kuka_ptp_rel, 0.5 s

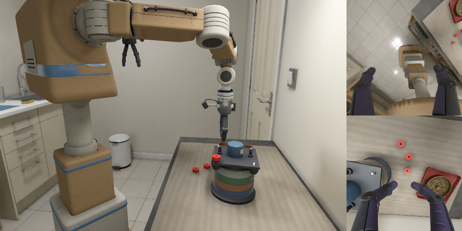R joints 88 43 -111 76 -68 4 81, 429 -388 168, 0 1 -100, 73 68 0, 29, tips 0 -23 146, 0 23 146. L joints 127 13 -95 105 -83 36 -87, 327 117 444, 0 0 -100, 0 -100 0, 126, tips 0 75 146, 0 -74 147. Torso joints 673. Base. Camera -247 -875 467, 63 73 -25, 76 -65 -2

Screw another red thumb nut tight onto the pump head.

R: PTP_REL {A1 -10.03, A2 -8.89, A3 -3.91, A4 -16.58, A5 10.57, A6 2.96, A7 -16.01}
L: PTP_REL {A1 0.02, A2 -0.02, A3 0.05, A4 0.05, A5 0.00, A6 0.01, A7 0.08}
